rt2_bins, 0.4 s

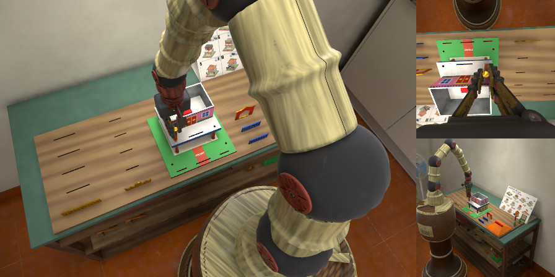R 465 -134 188, 0 0 -100, 42 91 0, 14. Base. Camera 120 173 984, 27 -39 -88, -76 -65 6

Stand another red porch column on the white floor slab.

0 129 129 122 128 128 128 232 128 128 128
